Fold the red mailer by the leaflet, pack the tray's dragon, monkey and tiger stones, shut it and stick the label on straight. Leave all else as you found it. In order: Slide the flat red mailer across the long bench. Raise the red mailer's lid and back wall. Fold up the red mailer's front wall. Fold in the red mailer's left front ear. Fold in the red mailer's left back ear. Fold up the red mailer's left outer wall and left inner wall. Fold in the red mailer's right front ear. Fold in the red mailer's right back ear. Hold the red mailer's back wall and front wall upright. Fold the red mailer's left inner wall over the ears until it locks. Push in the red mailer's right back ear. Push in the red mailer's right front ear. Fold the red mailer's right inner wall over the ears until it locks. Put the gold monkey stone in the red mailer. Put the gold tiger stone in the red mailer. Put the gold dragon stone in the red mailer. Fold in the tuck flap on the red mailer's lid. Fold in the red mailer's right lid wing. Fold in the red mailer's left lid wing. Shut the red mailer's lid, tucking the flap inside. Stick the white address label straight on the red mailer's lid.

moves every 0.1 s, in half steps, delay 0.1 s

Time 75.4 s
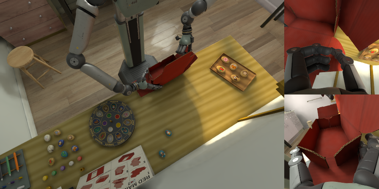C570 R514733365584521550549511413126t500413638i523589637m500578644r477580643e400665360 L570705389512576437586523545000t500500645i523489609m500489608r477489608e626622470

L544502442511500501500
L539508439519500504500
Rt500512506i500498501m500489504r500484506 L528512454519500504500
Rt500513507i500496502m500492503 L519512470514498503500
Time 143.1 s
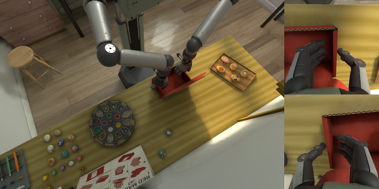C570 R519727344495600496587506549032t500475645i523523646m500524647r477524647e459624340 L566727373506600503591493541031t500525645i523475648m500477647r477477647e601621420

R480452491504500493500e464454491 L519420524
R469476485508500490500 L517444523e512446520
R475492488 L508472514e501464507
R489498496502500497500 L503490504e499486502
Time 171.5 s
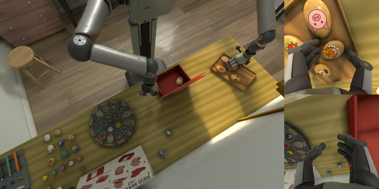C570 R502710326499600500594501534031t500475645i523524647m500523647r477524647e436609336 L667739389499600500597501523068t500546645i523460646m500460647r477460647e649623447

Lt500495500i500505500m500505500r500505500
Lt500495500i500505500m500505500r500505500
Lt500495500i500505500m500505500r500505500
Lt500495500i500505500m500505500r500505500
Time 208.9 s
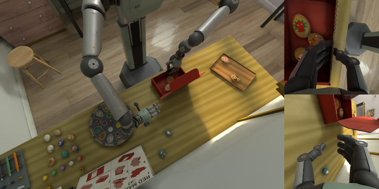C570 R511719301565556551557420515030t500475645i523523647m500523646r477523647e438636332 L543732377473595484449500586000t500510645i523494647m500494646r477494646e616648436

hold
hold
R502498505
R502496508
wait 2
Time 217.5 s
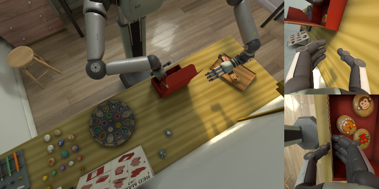C570 R525732369526595516550501413000t500492644i523507646m500507646r477507646e438646335 L608718358423556469541580544030t500525645i523477646m500477647r477477647e621636438

R497502501 L474492497484502491500
R497508501t500524485m500485493 L450482491470502481500
R497512501r500487494 L437478494471502482500
R497514501 L432482503481500489500
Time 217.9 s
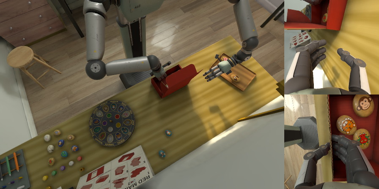C570 R525732369527595516550501413000t500492643i523507646m500506646r477506645e438647335 L603717356427557463547582534030t500525645i523477646m500477647r477477647e624637447

L437490522490500494500
R497514501 L446492543491500495500
L450494552491500495500
L445496554492500498500i500498501
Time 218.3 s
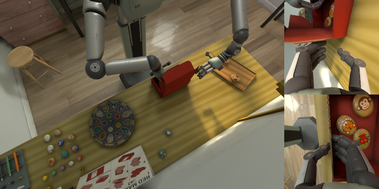C570 R525732369527595516550500413000t500492643i523507646m500506646r477506645e438647335 L590714360431558457552581525030t500525645i523478646m500477647r477477647e627639461

L437498547496500500500e504498541
L432500540498500499500i500496501
L430498523498502499500i500496501
L429498508i500496501
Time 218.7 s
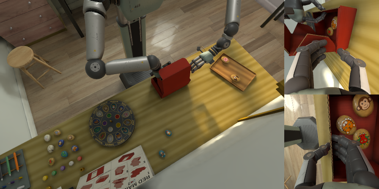C570 R525732369527595516550500413000t500492643i523507646m500506646r477506645e438647335 L576714371432558455554581522030t500525645i523479646m500477647r477477647e628639473

L435498482502500501500
L445498458505500503500i500501500
L470496440507502504500r500495502
L497498432507500504500
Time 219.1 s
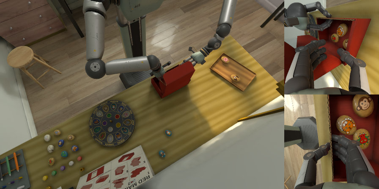C570 R525732369527595516550500413000t500492643i523507646m500506646r477506645e438647335 L563714366431557456553582524030t500525645i523476647m500477647r477480646e627642465

L515498435505500503500
L525502447505500503500r500497501
L522500464
L514500483r500498500
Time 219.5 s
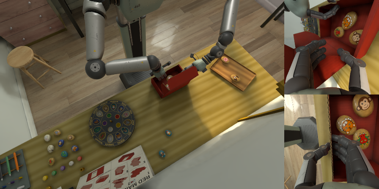C570 R525732369527595516550500413000t500492643i523507646m500506646r477506645e438647335 L566714354429557459551582527030t500525645i523477647m500477647r477476647e625643455

L501498503
Rt500521488i500488495m500488495r500489495 L490496517r500499500e505492512
R496508503t500509496i500495498m500495498r500495498 L479496546
R496504503t500499500i500500501m500500501r500500501 L473492570r500501500
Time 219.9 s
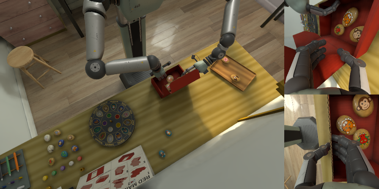C570 R525732369527595516550500413000t500492643i523507646m500506646r477506645e438647335 L567714354429557459551582527030t500525645i523477647m500477647r477475647e625643455

R496500503i500501500m500501500r500501500 L489492585r500501499
R496498503 L514492590r500502499
R496488503t500500499i500501499m500501499r500501499 L538494580500502500500
R497476501t500498499i500502499m500502499r500502499 L553494566499504497500t500501500i500499500m500499500r500499500
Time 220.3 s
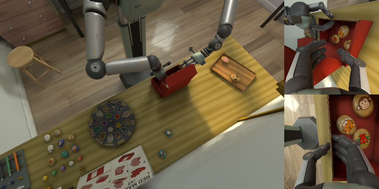C570 R525732369526595516550501413001t500490644i523509646m500508646r477508646e438646335 L565713371430558458551582527030t500525645i523477647m500477647r477476647e628640470

R500452500t500493500i500507500m500507500r500507500e503472490 L543490538495514484500t500505500i500495500m500495500r500496500
R496430500t500488501i500511501m500511501r500511501e501458487 L518482512492528468500
R469430490t500490501i500509501e472456489 L505472496491540458500
R436446480t500494501e434462495 L500464491490546456500r500498500
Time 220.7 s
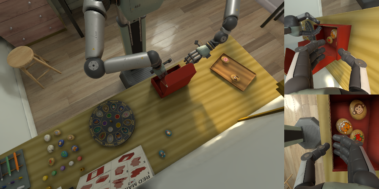C570 R525722369526595516550500413012t500484644i523514646m500514646r477514646e438641333 L574711380433564463563576519036t500528645i523474647m500474647r477474646e629634477

R408458472e401466505 L497450485490550456500e502454426
R396464469e388468516 L496436479492552457500e498444414
R399468471e391470524 L493422471495556460500e488436397
R411472475e404474529 L489412462500560463500e475426376
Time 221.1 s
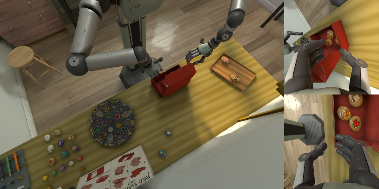C570 R507712363527595515549500413023t500479645i523519647m500520647r477519646e419633334 L575701377447582480585552486039t500529645i523472647m500472647r477472647e630625463

R439482482e436482524 L483412452501558469500e454404369
R466490490 L480416445504556472500e435380370
R488496498 L476430441505550478500e417380378
L471450438507544483500e401398385
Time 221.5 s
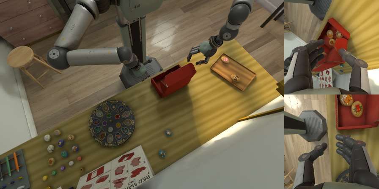C570 R493708359527595516550501413023t500479645i523520647m500520647r477519646e403629339 L572682367464593500580531449039t500529645i523472647m500472647r477472647e621604437

L458472431508542486500e379414384
L449490423508544486500e355436382
L446506429509540489500e350472391
L445518439508536490500e361506409
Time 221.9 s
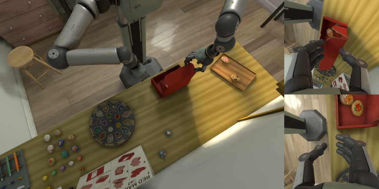C570 R493708359526595516550501413023t500479645i523520647m500520647r477519646e403629339 L564675352477596516562527426039t500530645i523472647m500472647r477472647e596585412

R501498503 L458520461506526494500
L476512482502514497500
L492504498
L500502504500502500500
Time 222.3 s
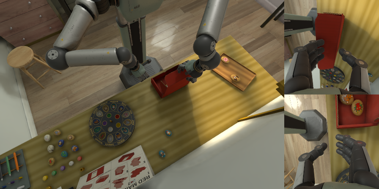C570 R492708358526595516550501413023t500479645i523520647m500520647r477519646e403629339 L555679342486596524548528417039t500530645i523472647m500472647r477472647e574586399

hold
hold
hold
hold
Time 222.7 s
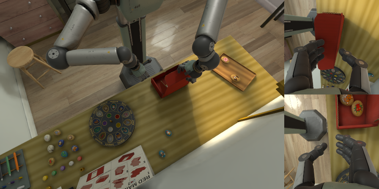C570 R493708359526595516550501413023t500479645i523520647m500520647r477519646e403629339 L555679342486596525547528417039t500530645i523472647m500472647r477472647e573586398

R503498504
R504498505
hold
hold
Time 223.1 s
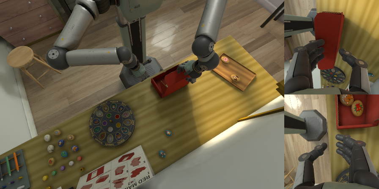C570 R493708359526595516550501413023t500479645i523520647m500520647r477519646e403629339 L555679342487596525547528417039t500530645i523472647m500472647r477472647e573586398

hold
L497520514495500497500
L494542524490500494500
L492550527489500496500
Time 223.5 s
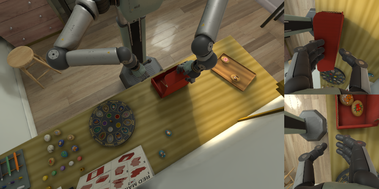C570 R493708359526595516550501413023t500479645i523520647m500520647r477519646e403629339 L554682343488597522548525416039t500530645i523472647m500472647r477472647e575587399

L490548526490500497500t500498500i500502500m500502500r500502500
L483540534484500491500t500495500i500506500m500505500r500505500
L477532545477500487500i500502500m500501500r500501500
L475530548474500485500t500498500
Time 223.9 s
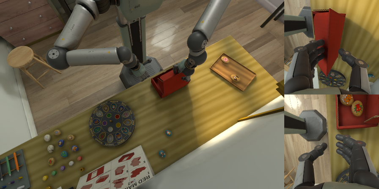C570 R493708359526595516550501413023t500479645i523520647m500520647r477519646e403629339 L550692351495599510549511414035t500526645i523473647m500474646r477473646e588590404

L477534545474500485500t500496499i500502499m500501500r500502500
L478534543469500482500
L479534541465500481500t500495499i500504500m500504500r500504500
L479534541463500480500i500504500
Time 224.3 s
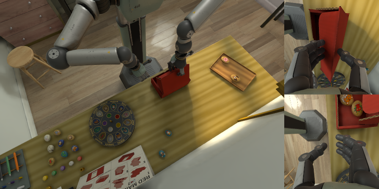C570 R493708359526595516550501413023t500479645i523520647m500520647r477519646e403629339 L546699359507599488549486414032t500524644i523474646m500474646r477474646e591591406

L481534538462500479500t500497499e464508473
L483536534462500479500e444512462
L484540532463500480500r500502499e423524450
L486542529464500478500i500502499
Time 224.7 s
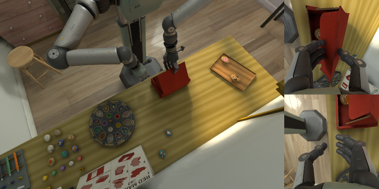C570 R493708359526595516550501413023t500479645i523520647m500520647r477519646e403629339 L542705365520591464545459421031t500524644i523476647m500475647r477475647e584592401

L488542525464500478500
L491538520467500481500
L494530515474502485500
L496516507486500492500
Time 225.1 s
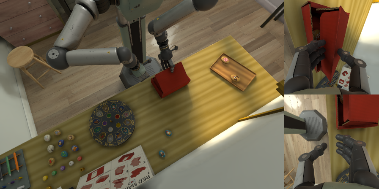C570 R493708359526595516550501413023t500479645i523520647m500520647r477519646e403629339 L540713369532576444538435434031t500524644i523476646m500475647r477475646e560602390

L498506503495500497500
L502500501
hold
L503502502503500499500t500497499i500501500m500501499r500501500
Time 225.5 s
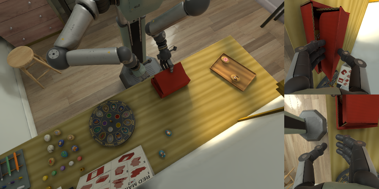C570 R493708359526595516550501413023t500479645i523520647m500520647r477519646e403629339 L540715370533573440536432437032t500525644i523476646m500475647r477475646e552606388

L502510505513500505500t500499500m500501500r500501500
L501518507524500514500t500501500i500499500m500499500r500499500
L503514504531500518500
L505508498533500519500t500501500i500499500m500499500r500499500
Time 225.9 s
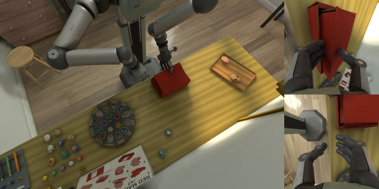C570 R493708359526595516550501413023t500479645i523520647m500520647r477519646e403629339 L539717371529582450540443429034t500526644i523474646m500474647r477474646e561605390

L504502497532500520500t500501500r500499500
L501502498532500520500t500503500i500497500m500497500r500497500
L501502498533500519500t500506500i500496500m500495500r500495500e563492531
L501502498533500519500t500507501i500496500m500496500r500497500
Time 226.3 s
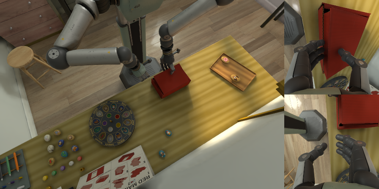C570 R493708359526595516550501413023t500479645i523520647m500520647r477519646e403629339 L539718371517595472547468418038t500527644i523473646m500472647r477472646e581602397

L500506500532500520500t500507501r500498500
L500512504532500520500t500506501
L500512504533500519500t500505501
L501512503531500518500
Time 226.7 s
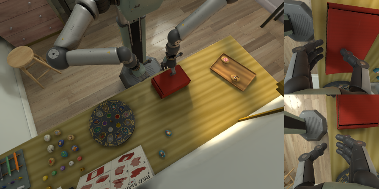C570 R493708359526595516550501413023t500479645i523520647m500520647r477519646e403629339 L539720371503600496549495413047t500534645i523470646m500469647r477469646e589603401

L502512501525500516500t500502500
L502512501520500513500
L500512504514500508500t500500501
Lt500500501
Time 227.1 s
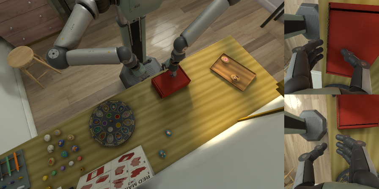C570 R493708359526595516550501413023t500479645i523520647m500520647r477519646e403628339 L539721370492599512549515414048t500535644i523469646m500469647r477469646e591607401

Lt500499501
hold
Lt500499501
hold
L497510510t500498502
L496490516e497490501
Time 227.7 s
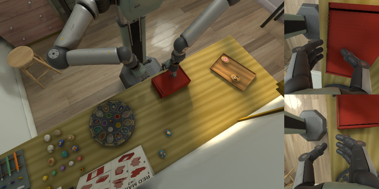C570 R493708359526595516550501413023t500479645i523520647m500520647r477519646e403629339 L539721370493599512549515414048t500534644i523469646m500469647r477469646e591607401

L499466522
L516440525t500498500
L529428530t500499499
L528440527t500500499
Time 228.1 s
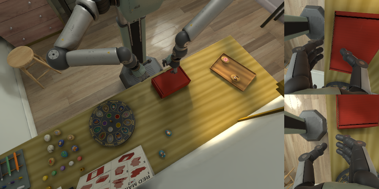C570 R493708359526595516550501413023t500479645i523520647m500520647r477519646e403629339 L541712374492599514549517414046t500533646i523469646m500469647r477469646e593601404

L518464517
L507484508
hold
hold
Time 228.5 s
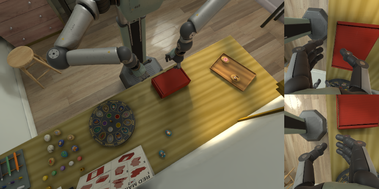C570 R493708359526595516550501413023t500479645i523520647m500520647r477519646e403629339 L544705377491599515549517414046t500533645i523469646m500469647r477469646e598595409

L501498503
R500498500498500499500
R495496476490500494500
R490494449481500489500
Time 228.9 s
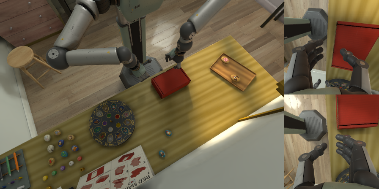C570 R493708356528595513550497413023t500479645i523520647m500520647r477519646e401629340 L544705377491599515549517414046t500533645i523469646m500469647r477469646e598595409

R484494422472500484500
R481492402466502479500
R478492392463502477500
R477492389460502478500
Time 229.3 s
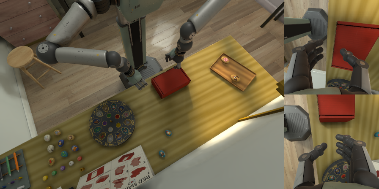C570 R490706339539592494547474416023t500479645i523520647m500520647r477519646e391628346 L544705377491599515549517414046t500533645i523469646m500469647r477469646e598595409

R478492387457502478500
R479492390457502478500
R480492388458502477500
R479492390460502478500
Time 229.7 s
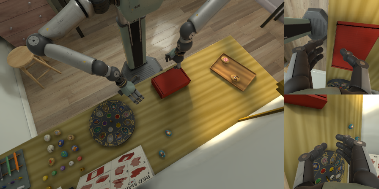C570 R484705310554576464539440430023t500479645i523520647m500520647r477520646e377627358 L544705377491599515549517414046t500533645i523469646m500469647r477469646e598595409

R479494390459502479500
R480494388457504478500e503510499
R481494395459504479500
R485492407464502482500
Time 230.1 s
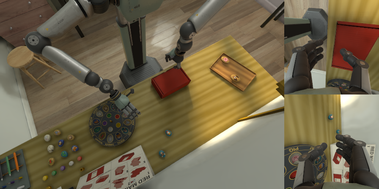C570 R480703288562556446528419449023t500479645i523520647m500520647r477520646e375628360 L544705377491599515549517414046t500533645i523469646m500469647r477469646e598595409

R490496435474502485500
R496496461483502490500
R500496484
hold
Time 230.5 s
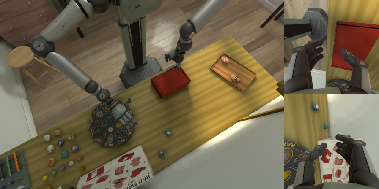C570 R478702274565541436521409463023t500479645i523520647m500520647r477520646e378632358 L544705377491599515549517414046t500533645i523469646m500469647r477469646e598595409

hold
hold
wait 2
B500498500
B500494500
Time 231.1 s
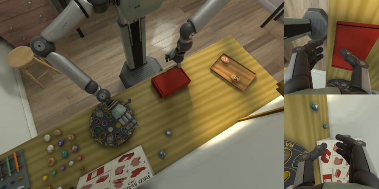C570 R478702274565541436520409463023t500479645i523520647m500520647r477520646e378632358 L544705377491599515549517414046t500533645i523469646m500469647r477469646e598595409

B500487500
B501479500
B501472499
B501466499
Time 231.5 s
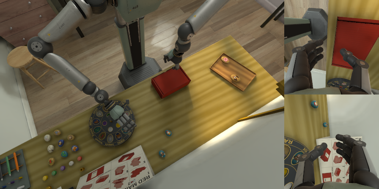C570 R474702272565541436521409463023t500479645i523520647m500520647r477520646e374632355 L540705375491599514549517414046t500533645i523469646m500469647r477469646e593595407

B501461499
B502455500
B502450499
B502445499
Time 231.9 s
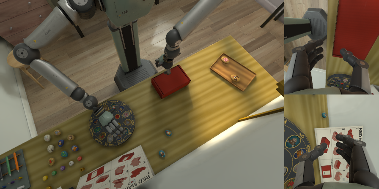C570 R459702263565541436520409463023t500479645i523520647m500520647r477520646e359632347 L525705366491599515549517414046t500533645i523469646m500469647r477469646e579595398

B502442499
B502440499
B502436499
B502434499
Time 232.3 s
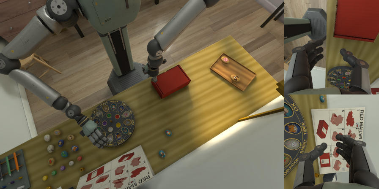C570 R436702251565541436520409463023t500479645i523520647m500520647r477520646e337632335 L503705353492599515548517414046t500533645i523469646m500469647r477469646e557595385

B502435499
B502435499
B502436499
B503436499
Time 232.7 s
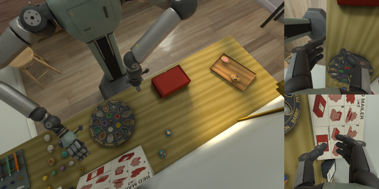C570 R408702234565541436520409463023t500479645i523520647m500520647r477520646e306632317 L475705336492599515548517414046t500533645i523469646m500469647r477469646e526595366

B502439499
B502442499
B502445499
B502451499
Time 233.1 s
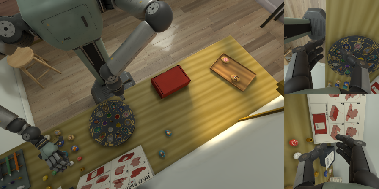C570 R387702222565541436520409463023t500479645i523520647m500520647r477520646e288632307 L454705324492599515548517414046t500533645i523469646m500469647r477469646e508595356

B501456499
B501461499
B501465499
B501473500
